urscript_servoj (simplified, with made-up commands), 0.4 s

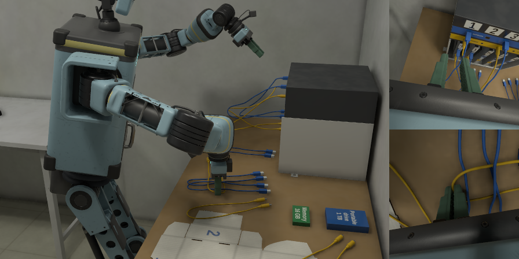R joints 92 45 -111 115 72 -69 -102, 370 -202 862, -1 0 -100, 6 100 0, 3. L joints 89 50 -52 103 64 -80 28, 590 262 1210, 68 -20 -70, -29 -96 0, 22. Torso joints 500. Base. Camera 221 -1498 1632, 5 92 -39, 100 -6 -2
right: servoj([1.6138, 0.7840, -1.9303, 2.0052, 1.2565, -1.2000, -1.7817])
right: rq_move(248)
left: servoj([1.5491, 0.8655, -0.9052, 1.7934, 1.1212, -1.3904, 0.4965])
left: rq_move(204)
set_torso([0.500])
set_base([0.000, 0.000, 0.0000])

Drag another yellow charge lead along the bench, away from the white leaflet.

right: servoj([1.7064, 0.8237, -1.8703, 2.0828, 1.3609, -1.2938, -1.7874])
right: rq_move(254)
left: servoj([1.5489, 0.8648, -0.9057, 1.7923, 1.1209, -1.3902, 0.4961])
set_base([0.000, 0.000, -0.0004])
